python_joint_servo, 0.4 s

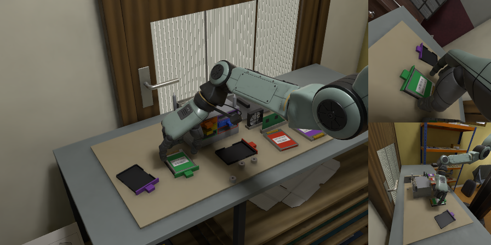R joints -17 33 53 38 -68 -90, 672 300 46, 23 4 -97, -6 100 3, 46, tips 20 13 148, 19 103 150, 8 54 77, -13 51 69. Torso joints 828. Base. Camera -113 491 654, 82 -22 -53, -29 -95 -6
arm.servo_j([-0.290, 0.574, 0.924, 0.658, -1.183, -1.573])
arm.gripper.move(0.046)
arm.move_thumb(0.020, 0.013, 0.148)
arm.move_index(0.019, 0.103, 0.150)
arm.move_middle(0.008, 0.054, 0.077)
arm.move_ring(-0.013, 0.051, 0.069)
torso.move(0.828)
base.move(0.000, 0.000, 0.000)

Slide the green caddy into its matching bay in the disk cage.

arm.servo_j([-0.350, 0.433, 1.175, 0.432, -1.047, -0.978])
arm.gripper.move(0.055)
arm.move_thumb(0.019, 0.006, 0.148)
arm.move_index(0.019, 0.106, 0.150)
arm.move_middle(0.008, 0.052, 0.089)
arm.move_ring(-0.013, 0.049, 0.078)
